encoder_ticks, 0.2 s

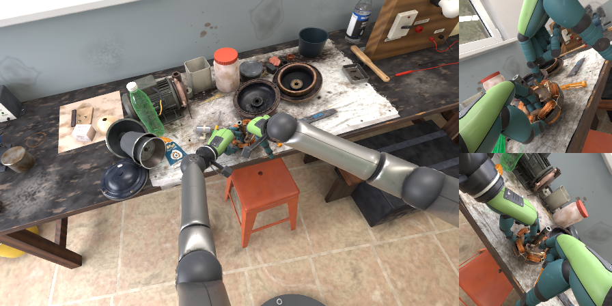R joints 46 6 -55 74 12 -71 29, 639 9 95, 7 -18 -98, 94 34 0, 72, tips 15 -12 123, 14 106 124, 6 44 74, -10 40 66, -22 39 59. L joints 37 7 -16 43 91 -43 -77, 700 68 34, 27 -51 -81, -65 53 -55, 21, tips 15 -30 124, 24 -64 125, 6 -68 125, -10 -43 56, -22 -42 51. Camera 160 197 779, 56 -10 -82, -25 -97 -5
2571,2117,1423,2888,2186,1239,2375,72,15,-12,123,14,106,124,6,44,74,-10,40,66,-22,39,59,2464,2126,1864,2536,3085,1560,1174,21,15,-30,124,24,-64,125,6,-68,125,-10,-43,56,-22,-42,51

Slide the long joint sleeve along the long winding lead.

2570,2118,1422,2885,2188,1245,2372,72,15,-12,123,16,105,124,6,43,75,-10,40,66,-21,39,60,2464,2125,1866,2534,3086,1561,1171,6,20,-65,108,21,-45,118,5,-50,118,-10,-43,56,-22,-42,51
